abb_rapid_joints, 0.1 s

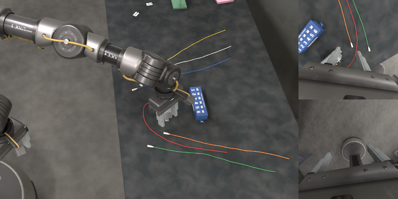R joints 138 -9 -133 104 -30 36 -156, 457 7 181, 0 0 -100, 0 -100 0, 110. L joints 96 15 -141 19 -67 46 89, 716 430 72, 11 1 -99, -26 -96 -4, 50. Torso joints 667. Camera 1084 -360 1229, -31 55 -78, 86 51 2
T_ROB_R: MoveAbsJ [138.4,-9.3,-132.6,103.5,-30.4,36.3,-156.2], vmax, fine, tool0;
T_ROB_R: g_MoveTo 110.0;
T_ROB_L: MoveAbsJ [95.6,15.4,-140.7,19.4,-66.9,46.0,89.0], vmax, fine, tool0;
T_ROB_L: g_MoveTo 49.5;
Set_torso [667.4];

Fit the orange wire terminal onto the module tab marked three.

T_ROB_R: MoveAbsJ [138.4,-9.3,-132.7,103.5,-30.3,36.3,-156.2], vmax, fine, tool0;
T_ROB_L: MoveAbsJ [93.5,13.4,-144.6,17.3,-61.3,48.4,112.2], vmax, fine, tool0;
